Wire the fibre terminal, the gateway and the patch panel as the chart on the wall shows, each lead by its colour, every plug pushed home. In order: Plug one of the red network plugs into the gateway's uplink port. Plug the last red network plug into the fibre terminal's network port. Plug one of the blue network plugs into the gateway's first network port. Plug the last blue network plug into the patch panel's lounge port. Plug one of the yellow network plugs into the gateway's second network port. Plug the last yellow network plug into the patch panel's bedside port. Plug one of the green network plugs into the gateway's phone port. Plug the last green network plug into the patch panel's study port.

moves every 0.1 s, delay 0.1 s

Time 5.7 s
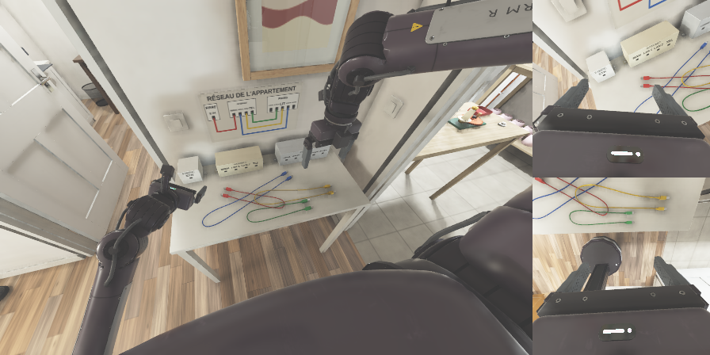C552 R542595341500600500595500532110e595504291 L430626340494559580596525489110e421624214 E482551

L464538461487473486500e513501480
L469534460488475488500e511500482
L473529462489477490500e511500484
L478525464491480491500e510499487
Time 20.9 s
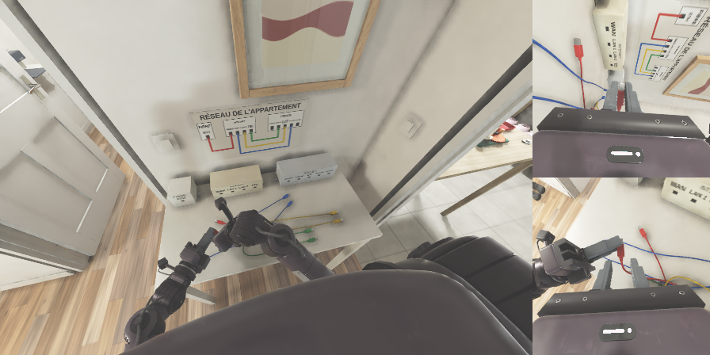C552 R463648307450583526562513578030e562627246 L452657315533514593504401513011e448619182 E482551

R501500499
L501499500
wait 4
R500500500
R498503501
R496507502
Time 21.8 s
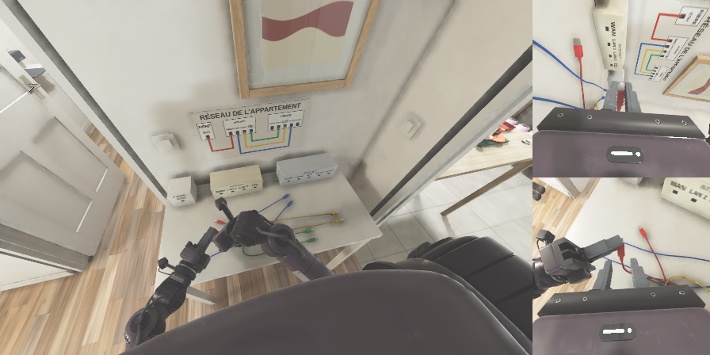C552 R463648307450583526562513578030e562627246 L452657315533514593504401513011e448619182 E482551

R494512503500501499500
R492513504
R492513504
R494511502
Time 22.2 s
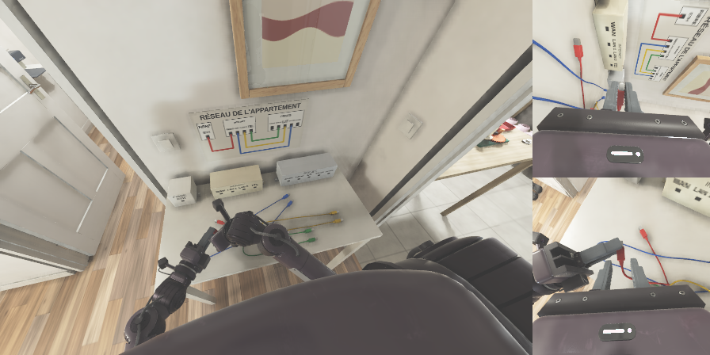C552 R460653309451583526563513577030e562628251 L452657315533514593504401514011e448619182 E482551

R496508501
R497505501
hold
hold
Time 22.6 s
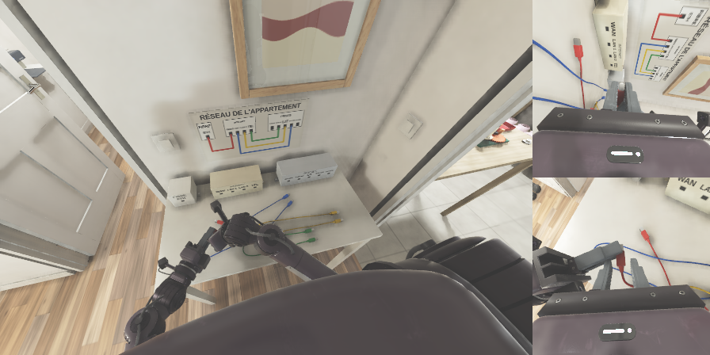C552 R457657310451583526563512577030e562628254 L452657315533514593504401513011e449619182 E482551

R500499499500500500469
hold
hold
hold
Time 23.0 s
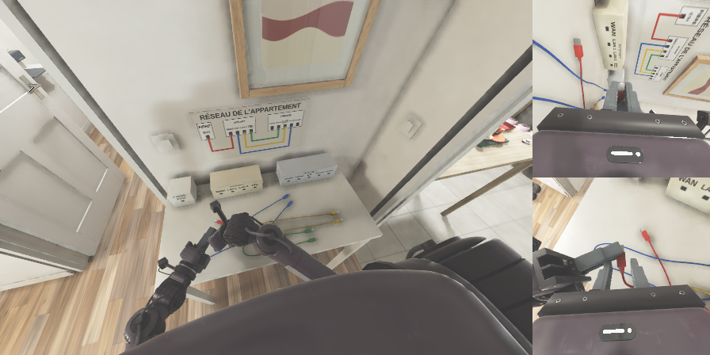C552 R457657310452584526563512577030e561628254 L452657315533514593504401514011e449619182 E482551

hold
hold
hold
hold
hold
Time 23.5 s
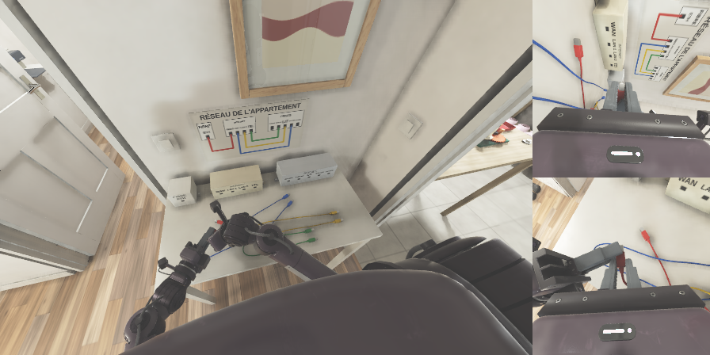C552 R457657310452584526563512577014e562628254 L452657315533514593504401514011e448619182 E482551

hold
L501500500500500500514
L501500500500500500513
R501499499
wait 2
L501499499
L499499496
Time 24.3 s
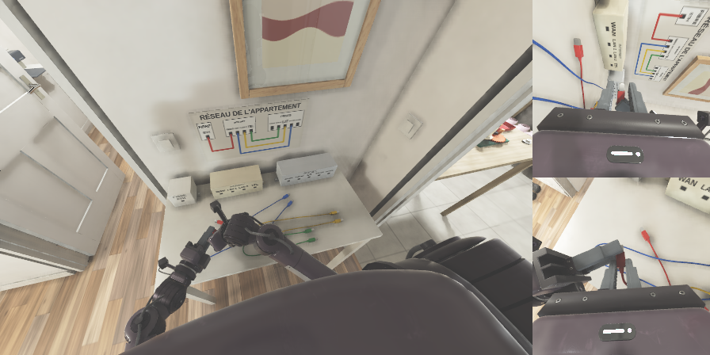C552 R457657310452584526563512577014e562628254 L452657315533514593504401514024e448619182 E482551

L495498491
R500500500500501500500 L490497485499500501500
R500501503501502500500 L484496479498500503500
R499503510501506498500 L479495480495500509504
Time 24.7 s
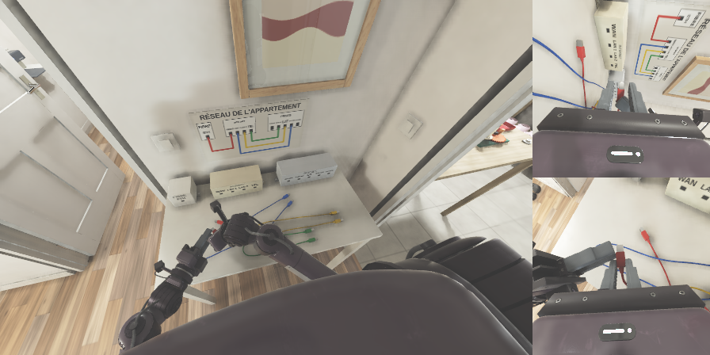C552 R457657310451584526563513577014e561628254 L451657312533514593504401514024e448618179 E482551

R498506519501511497500 L476494488491499516500
R498509526501514497500 L473494496487499522500
R497510531502516497500 L472495500485500526500
R497510532503517497500 L472494501484501527500
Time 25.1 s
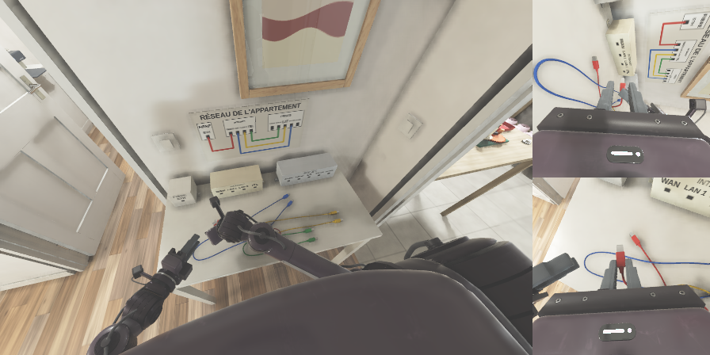C552 R456660318459585534574509567014e561627265 L439654306527534590525407527024e443613174 E482551

R498510532503518497500 L472493501483501527500
R497510531504518498500 L472493500482502527500
R497509531505517499500 L472493500481503526500
R497510531505516500500 L472494500481504525500
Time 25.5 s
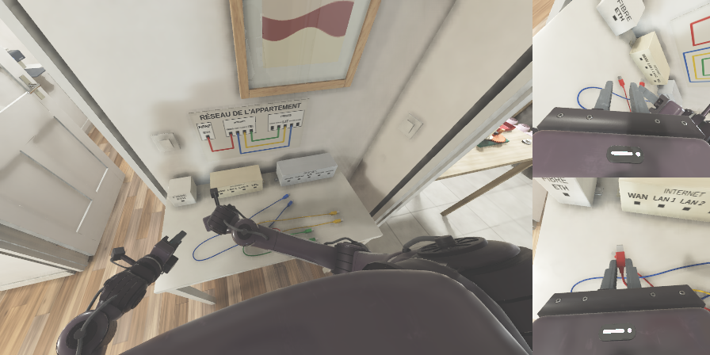C552 R454665332474584547589503545014e555623280 L427652306509563577560435547028e431614177 E482551

R496512529505514500500 L472496499481505524505
R495516525504509500500 L473501498481505522500
R495519521502505500500 L476505498482504520500
R496518515 L481507498485503516500
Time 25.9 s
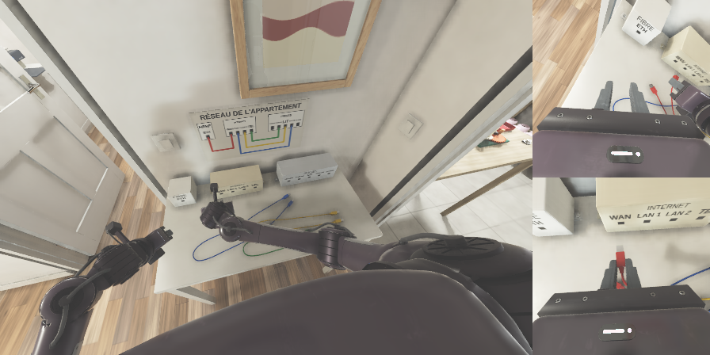C552 R452671345485581557597500525014e546619288 L414650306487582556580476555028e418617191 E482551

R498512509 L489506499490503511497
R499507504 L495503499494502506500
hold
hold
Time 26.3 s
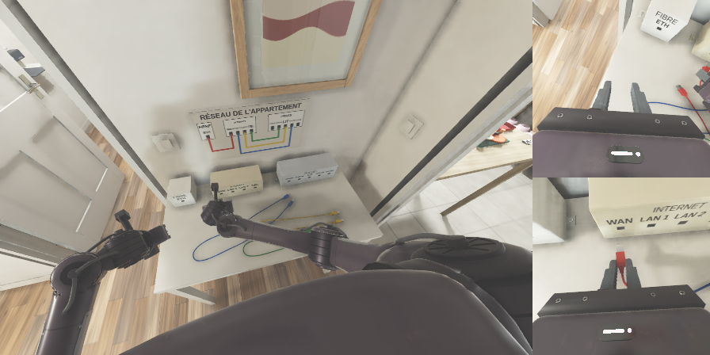C552 R450678350486581558597500524014e541619287 L408653306474587543585499553031e417620201 E482551

L501500499
hold
hold
hold
hold
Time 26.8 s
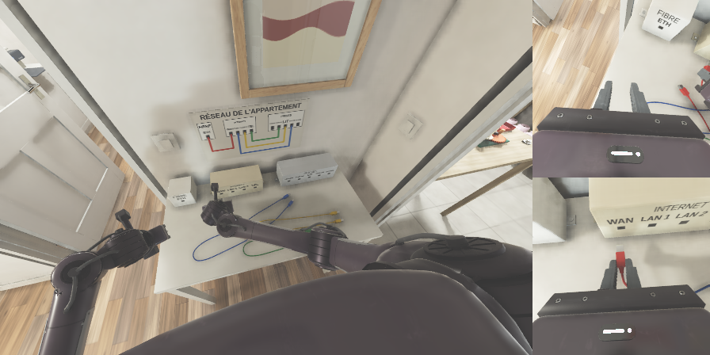C552 R450678351486581558597500524014e541619287 L407653306474587542585500553030e418620201 E482551

hold
R502499500
L502499499
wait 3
R501499504
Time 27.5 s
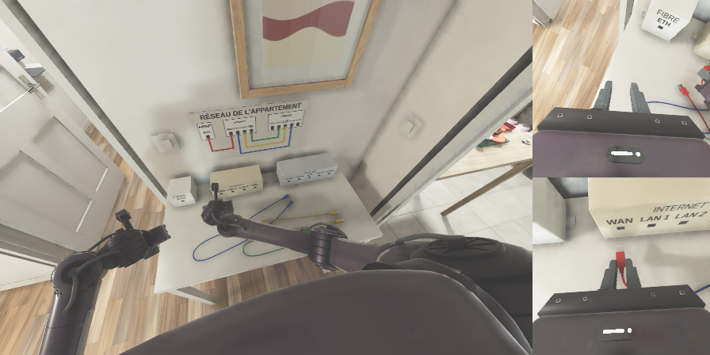C552 R450678351486581557597500524014e541619287 L408653305474587542585500553030e418620201 E482551

R501499509e496497505
R500498513
R500498515499501500500 L501499500
R499498513
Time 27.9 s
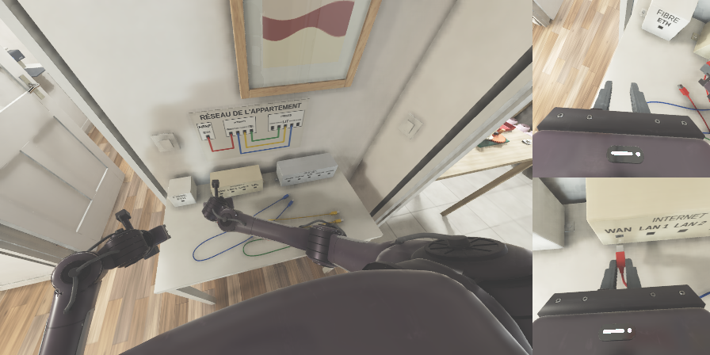C552 R450678355486581557597500524014e540618288 L408653305474587542585500553030e418620201 E482551

R499499510
R500499506
R500498504
hold
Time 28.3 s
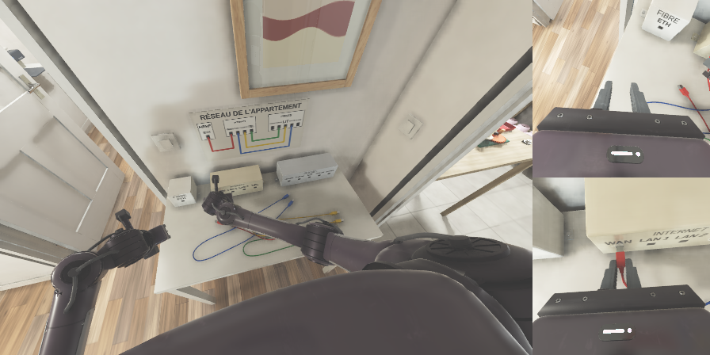C552 R449677359487581557597500523014e537617289 L408653306474587542584500553030e418620201 E482551

hold
hold
R501499503
R500499505
R500499507
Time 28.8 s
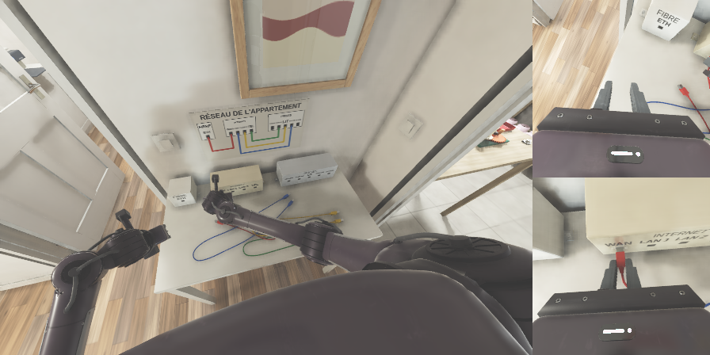C552 R449678360487581557597500523014e536617289 L408653306474587542585500553030e418620202 E482551

R500499507
R500499508
R499499509501500501500
R500499508
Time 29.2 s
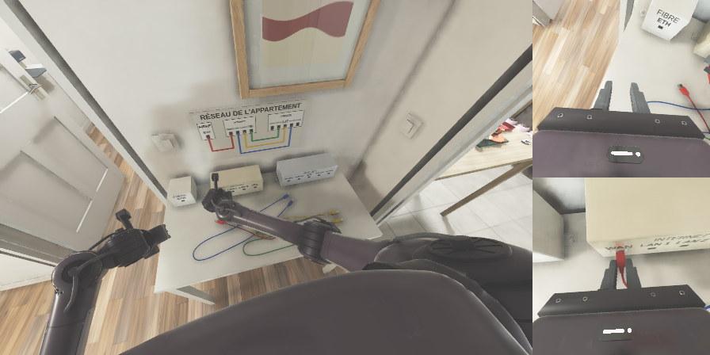C552 R449678362487582556597500523014e535616290 L407653306474587542584500553030e417620202 E482551

hold
hold
R501499502 L501499500
R501499498
hold
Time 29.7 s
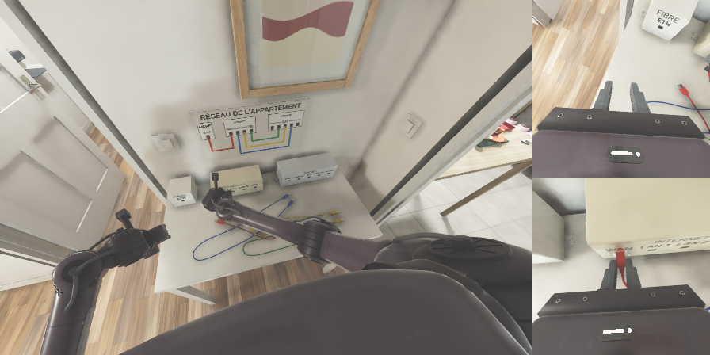C552 R449677362487582556597500523014e535616290 L408653306474587542584500553030e418621202 E482551

R502498498
R502498498
hold
R502498498500500500516
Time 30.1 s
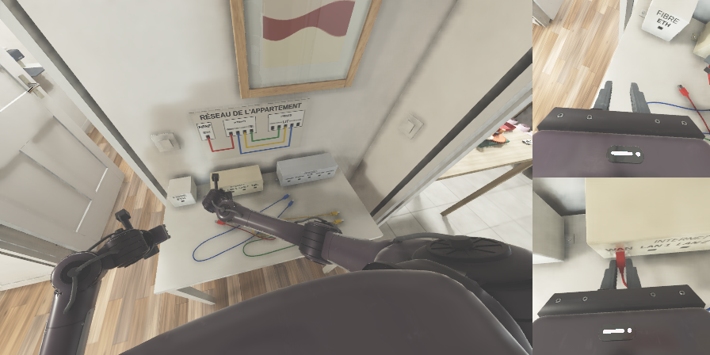C552 R449677361486581557597500523014e536616289 L408653305474587542584500553030e418620201 E482551

hold
hold
hold
hold
R501500499
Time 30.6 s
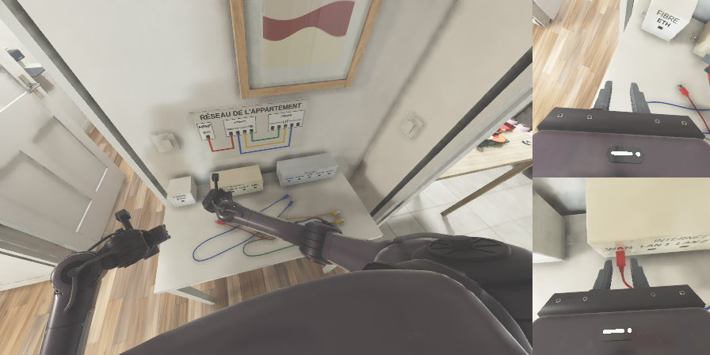C552 R449677361486581557597500524030e536616289 L408653305474587542585500553030e418620201 E482551

R501499499
R502494497
R503489493
R504482486500499499500
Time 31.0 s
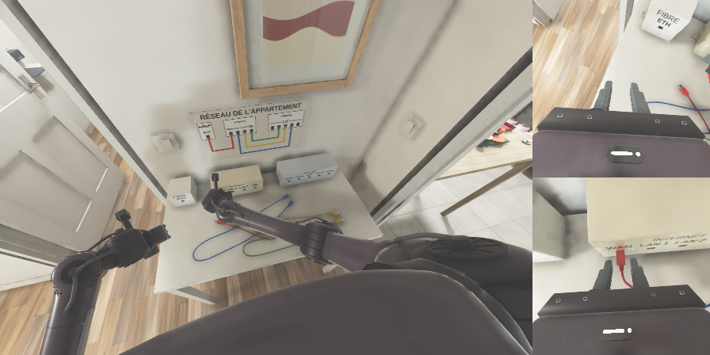C552 R449676360486581557597500524030e537617289 L408653305474587542585500553030e418620201 E482551

R504478481499496498503
R502483480496490495500
R498491481493484491500
R496497484491479489495
